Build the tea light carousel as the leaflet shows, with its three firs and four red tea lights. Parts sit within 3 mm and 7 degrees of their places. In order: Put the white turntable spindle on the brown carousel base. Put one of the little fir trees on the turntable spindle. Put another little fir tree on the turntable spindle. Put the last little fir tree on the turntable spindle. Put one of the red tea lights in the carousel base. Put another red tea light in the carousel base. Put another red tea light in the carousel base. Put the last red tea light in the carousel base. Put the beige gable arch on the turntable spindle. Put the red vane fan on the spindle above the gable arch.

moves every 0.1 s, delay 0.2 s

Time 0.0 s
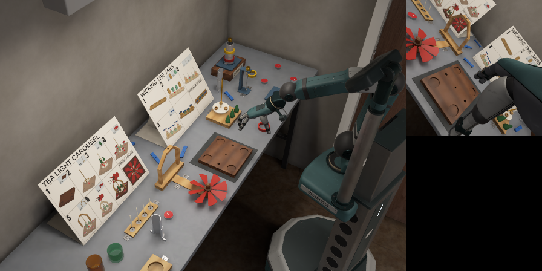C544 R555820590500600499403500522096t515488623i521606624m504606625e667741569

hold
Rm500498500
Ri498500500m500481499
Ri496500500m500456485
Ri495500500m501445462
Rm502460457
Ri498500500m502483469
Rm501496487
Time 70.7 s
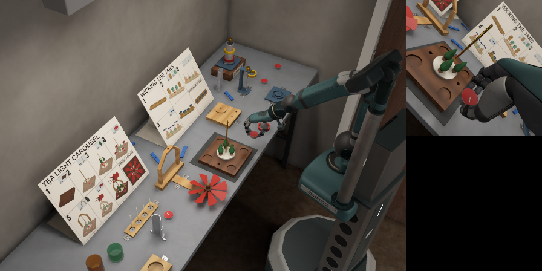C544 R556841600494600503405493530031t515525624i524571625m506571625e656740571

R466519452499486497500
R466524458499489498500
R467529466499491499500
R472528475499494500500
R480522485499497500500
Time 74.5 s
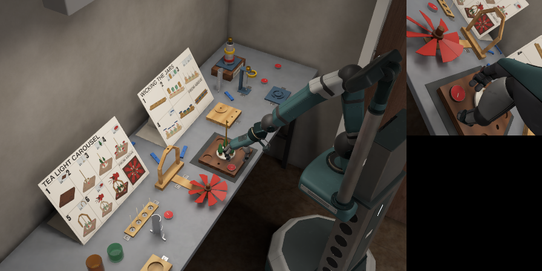C544 R541848581495600500401495511051t515514624i524579625m506580626e642740574

R525479547501513503500
R524484550501515503500
R524488552502515503500
R522491554502515503500
R522493555502516503500
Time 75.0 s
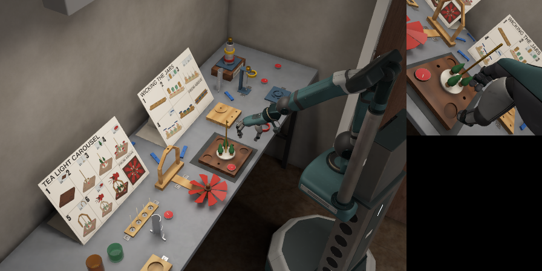C544 R553837603489599503407489534051t515514624i524579625m506580626e658740570

R522495556502516503500
R521497556503515503500
R520499557503515502500
R520500557503515502500
R520501557503514502500
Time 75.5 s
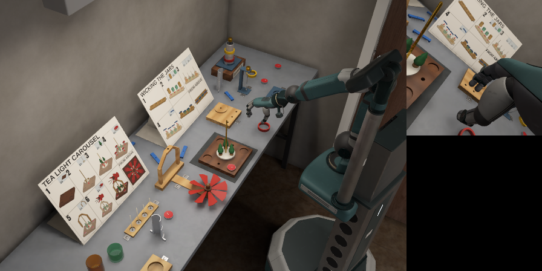C544 R563834630485598510420482557051t515514624i524579625m506580626e657740568

R520502557503514502500
R519504557503513501500
R518504557503512501500
R518505557502511501500
R517507557502511501500
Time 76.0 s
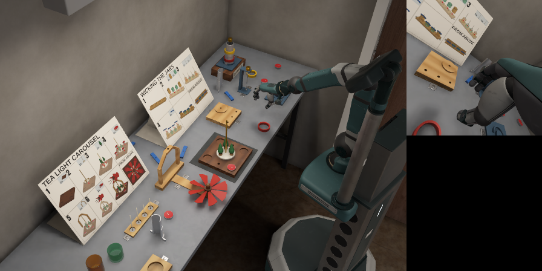C544 R572834657485597517437478574051t515514624i524579625m506580626e648740576

R516509557502510500500
R515509557501509500500
R514510556501509500500
R514512556500508499500
R513514556499507499500
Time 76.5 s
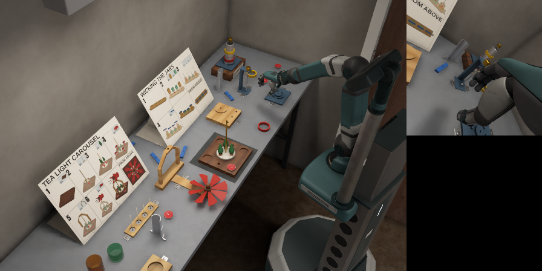C544 R579838686487597520451476584051t515514624i524579625m506580626e639743593

R511516556499506499500
R509518555499506499500
R508519554498505499500
R507519551497505499500
R506518545497504499500
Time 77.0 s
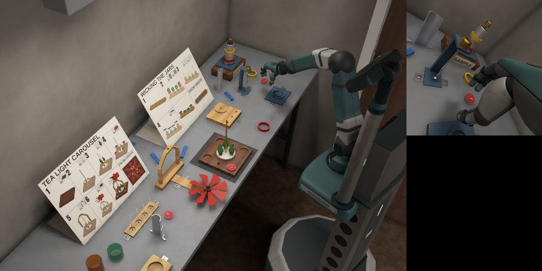C544 R584845711491598519460479589051t515514624i524579625m506580626e634750610

R504515534498502499500
R503511523499501499500
R502506512
hold
hold
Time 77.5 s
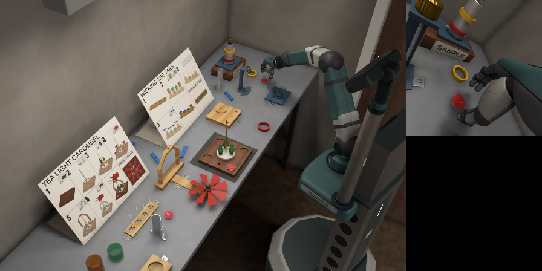C544 R586853731494599514465485592051t515514624i524579625m506580626e630761626

hold
R499506504497500499500
R497514507494500498500
R496521508492500497500
R497523508492500497500
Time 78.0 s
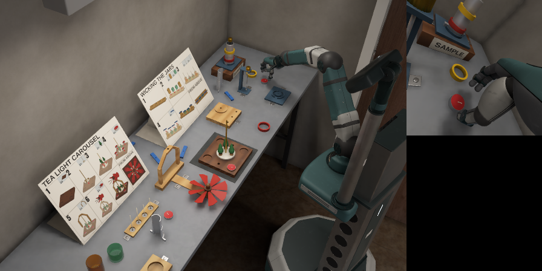C544 R586856733496599510465489593051t515514624i524579625m506580626e629765629

R498521505494500498500
R499518503497500499500
R500510500
R500504500
R500500500
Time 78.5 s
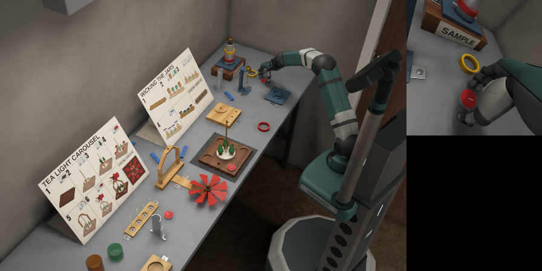C544 R585865735499600502465498594051t515514624i524579625m506580626e627771635

hold
Rt500507500i500495500m500494499
Rt500513500i500488500m500488499
Rm500489500
Rt500503500i500499500m500499500
Rt500506498i500500499m500499499
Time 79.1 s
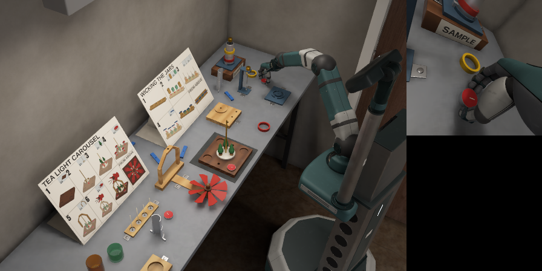C544 R585866735499600502465498594033t515523624i524570625m506570625e627772635

Rt501509498i499498499m500498498
Rm500496499
Ri499495500m500495499
Rt500507499
Rt500508499i500494499m500495499
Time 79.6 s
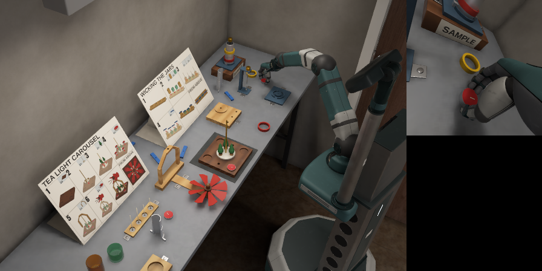C544 R585866735499600502465498594032t515525624i523572625m506571625e627772635

Rm500495499
R500499500
R500492500
R500484497
R499477487503499501500
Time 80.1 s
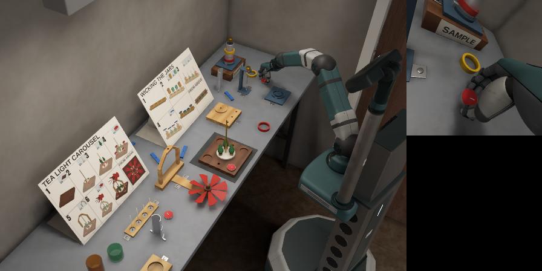C544 R585864735499600502465498594031t515523624i524570625m506570625e627771635

R497475474506498502500
R494475460509497504500
R493479451511496505500
R490483447511494505500
R486486446510493504500
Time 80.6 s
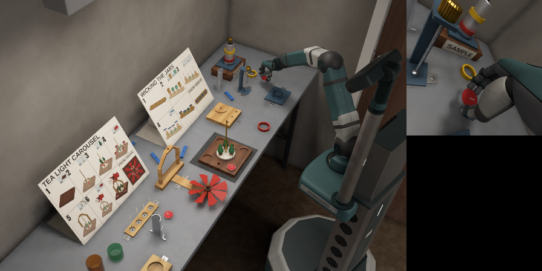C544 R583853723495599512462487592031t515523624i524570625m506570625e629760625

R481490447507492504500
R477493448505492503500
R474495449503491503500
R471496451502490502500
R468497452501489501500t501510498i499497500
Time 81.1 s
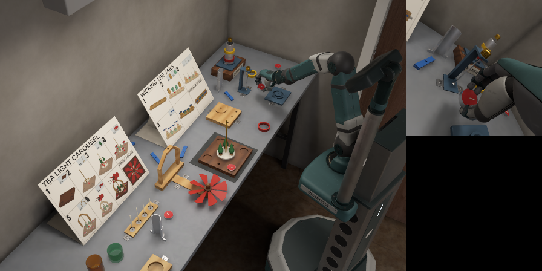C544 R575847696485595526452470582031t515523624i524570625m506570625e633748605

R466498453500489501500
R465499453500488500500
R464500453499488500500
R463502453498488499500
R464504453497488498500
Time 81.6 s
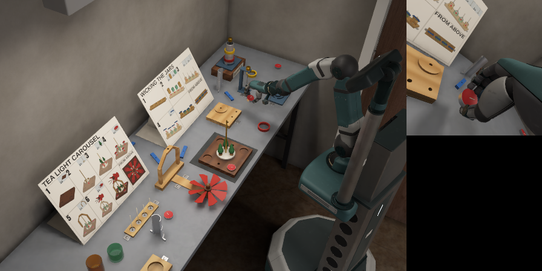C544 R557846669478595524436467569031t515524624i524570626m506570625e632744593

R464505453496488497500
R465506452496488496500
R465508452496487495500
R466510452495487494500
R467512451494488492500
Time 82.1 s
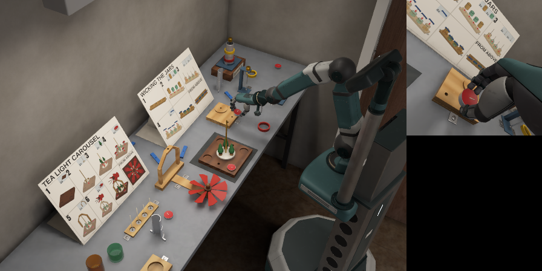C544 R542848648479597516422474557031t515524624i524570626m506570625e629744589

R468513451494488491500
R470514454495489491500
R473514458495490491500
R480511467496492492500
R486508477497495495500
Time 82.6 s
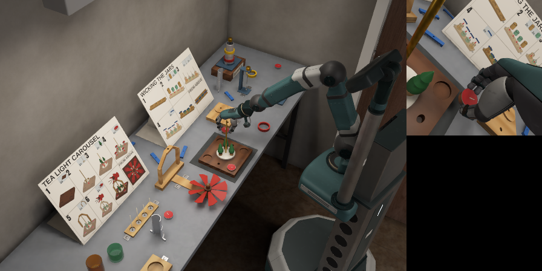C544 R526856623494600503408493539031t515524624i524570626m506570625e618747587

R493504487
R497501494499499499500
hold
hold
hold
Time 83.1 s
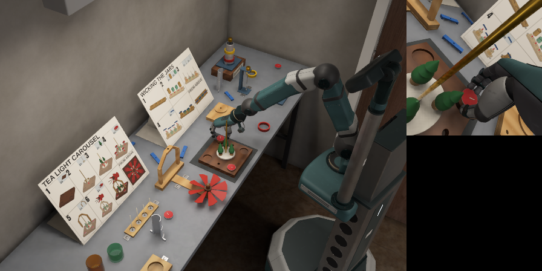C544 R523858616499600500406499535031t515524624i524570626m506570625e615749586

hold
R500504501
R501507502
R501508502
R500506501
R500503500
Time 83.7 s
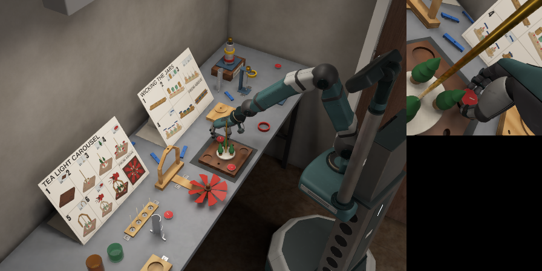C544 R523860617499600501406499535031t515524624i524570626m506570625e614749587

hold
hold
R501500500
R502500500
hold
